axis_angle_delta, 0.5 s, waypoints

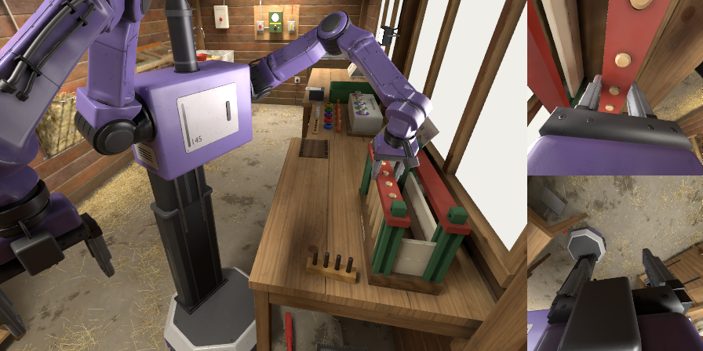R 366 -460 328, 0 0 -100, 0 -100 0, 94. L 540 254 227, -12 23 -97, -88 -48 0, 46. Base. Camera 710 -461 638, -55 64 -53, 76 65 -2

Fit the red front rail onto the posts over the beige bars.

right position: 0.1 0.0 0.0
left position: 0.0 0.0 -0.1; rotation: -0.04 -0.56 0.82 0.1; gripper: 6.2
base: 0.0 0.0 0.0
